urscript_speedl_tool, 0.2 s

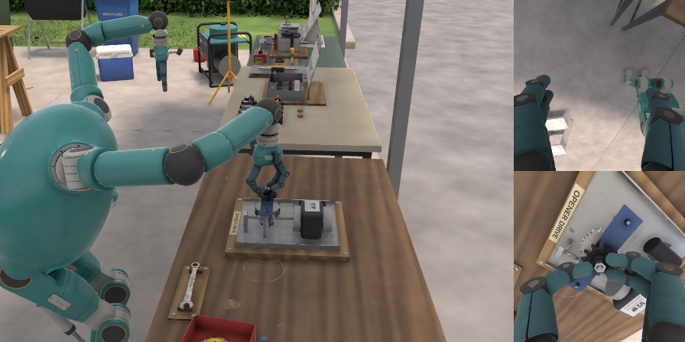R 29 701 1320, 0 100 0, 82 0 57, 16, tips 0 -17 130, 12 16 130, -12 16 131. L -364 591 2012, 0 100 0, 23 0 -97, 126, tips 0 75 145, 12 -74 147, -12 -74 147. Base. Camera 829, 0 44 90, 100 0 0

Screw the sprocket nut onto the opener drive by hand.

speedl(in_tool([-0.005, 0.002, -0.001, 0.01, 0.00, -2.24]), a=5) # right
rq_move(223) # right
set_thumb([0.000, 0.000, 0.000]) # right
set_index([0.000, 0.000, 0.000]) # right
set_middle([0.000, 0.000, 0.000]) # right
speedl(in_tool([0.000, 0.000, 0.000, 0.00, 0.00, 0.00]), a=5) # left
rq_move(0) # left
set_thumb([0.000, 0.000, 0.000]) # left
set_index([0.000, 0.000, 0.000]) # left
set_middle([0.000, 0.000, 0.000]) # left
set_base([0.000, 0.000, 0.00])
